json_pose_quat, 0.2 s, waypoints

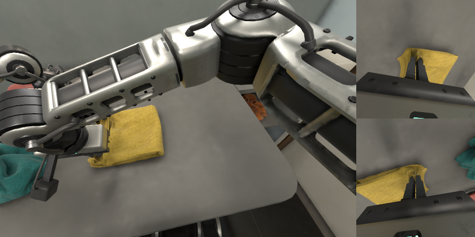R 291 211 827, 25 12 -96, -18 98 7, 5. L 411 238 828, 17 -32 -93, 19 -92 35, 5. Base. Head 0 50. Camera 117 0 1173, 64 0 -77, 0 -100 0
{"right": {"position": [0.291, 0.211, 0.827], "rotation": [0.133, -0.087, 0.986, 0.049], "gripper": 0.005}, "left": {"position": [0.411, 0.238, 0.828], "rotation": [0.171, 0.977, 0.107, 0.067], "gripper": 0.005}, "base": [0.000, 0.000, 0.000], "head": [0.000, 0.879]}

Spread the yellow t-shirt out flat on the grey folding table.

{"right": {"position": [0.291, 0.213, 0.820], "rotation": [0.133, -0.087, 0.986, 0.056], "gripper": 0.006}, "left": {"position": [0.411, 0.241, 0.821], "rotation": [0.181, 0.975, 0.107, 0.069], "gripper": 0.000}}
